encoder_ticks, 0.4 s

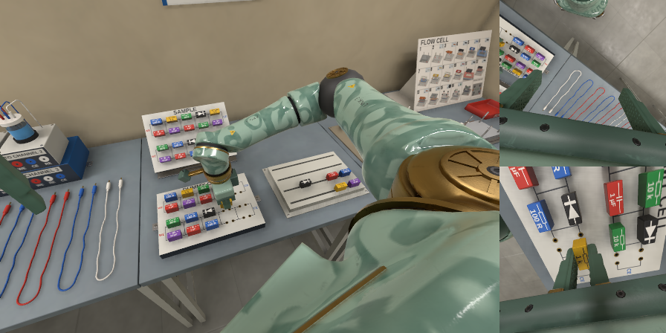R joints 82 50 -107 106 -130 86 -29, 406 -258 69, -3 -6 -100, 90 -43 -1, 16. L joints 140 25 -107 111 161 -98 106, 340 77 414, 0 0 -100, 0 100 0, 110. Torso joints 438. Base. Head -44 46. Camera 94 -56 596, 50 -48 -72, -69 -72 0
2986,2615,836,3259,573,3030,1715,16,3635,2337,831,3310,3876,931,3255,110,438,0,0,2048,1550,2571

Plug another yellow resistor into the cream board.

2964,2606,834,3240,566,3010,1720,0,3635,2337,831,3310,3876,931,3255,110,438,0,0,2048,1551,2571
